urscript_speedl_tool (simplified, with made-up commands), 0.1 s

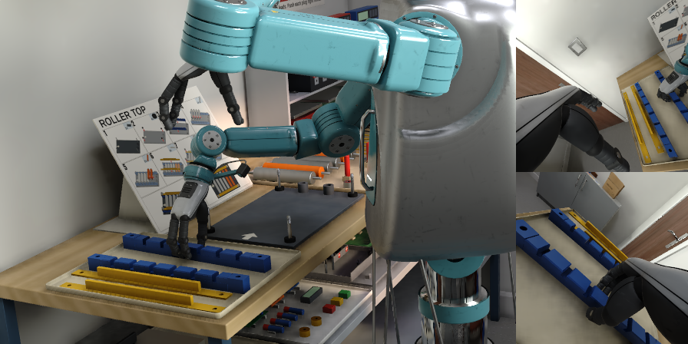R -179 598 1657, 0 100 0, -55 0 -84, 34, tips 16 22 124, 21 71 126, 4 71 125. L -114 287 1430, 0 100 0, 99 0 -16, 96, tips 15 12 123, 21 -106 124, 4 -106 125. Base. Camera 623, -2 26 97, 100 8 0

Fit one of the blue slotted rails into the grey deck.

right: speedl(in_tool([0.000, 0.000, 0.000, 0.00, 0.00, 0.00]), a=5)
right: rq_move(187)
right: set_thumb([0.000, 0.017, 0.000])
right: set_index([0.000, -0.024, 0.000])
right: set_middle([0.000, -0.019, 0.010])
left: speedl(in_tool([0.000, 0.000, 0.000, 0.00, 0.00, 0.00]), a=5)
left: rq_move(0)
left: set_thumb([0.000, 0.000, 0.000])
left: set_index([0.000, 0.000, 0.000])
left: set_middle([0.000, 0.000, 0.000])
set_base([0.000, 0.000, 0.00])
